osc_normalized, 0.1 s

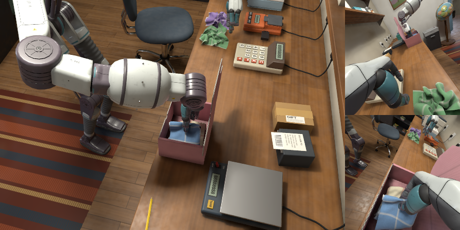R 738 -315 829, -4 -27 -96, -1 96 -27, 0, tips 20 47 153, 27 65 155, 9 56 79. L 689 333 861, 0 -16 -99, -46 88 -15, 27, tips 21 -25 153, 22 -91 155, 9 -54 93. Base. Camera 1004 -1024 1743, -28 60 -75, 91 42 0

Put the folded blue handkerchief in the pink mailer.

[-0.002, 0.033, -0.030, 0.047, -0.001, 0.001, 1.00, 0.000, 0.000, 0.000, 0.000, 0.000, 0.000, 0.000, 0.000, 0.000, 0.000, 0.000, 0.000, 0.000, 0.000, 0.000, 0.54, 0.000, 0.000, 0.000, 0.000, 0.000, 0.000, 0.000, 0.000, 0.000, 0.000, 0.000, 0.000]
